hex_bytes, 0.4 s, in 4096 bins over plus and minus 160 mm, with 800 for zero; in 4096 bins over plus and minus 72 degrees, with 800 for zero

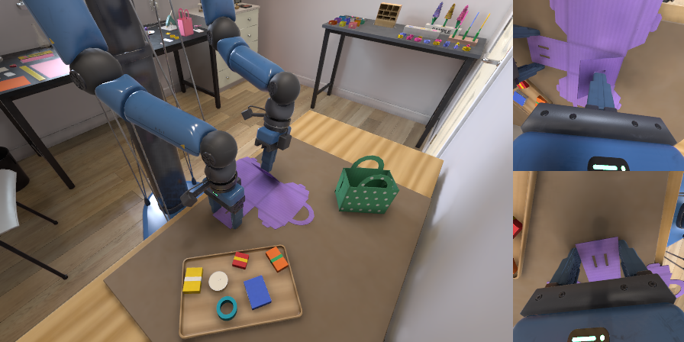R -70 532 383, 0 100 0, -77 0 64, 67. L 38 474 513, -15 97 -18, 62 23 75, 0. Base. Camera 552, 1 69 72, 100 -2 0

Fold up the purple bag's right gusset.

8008008008008008004F580177DA6E8157FC802FFF800800800
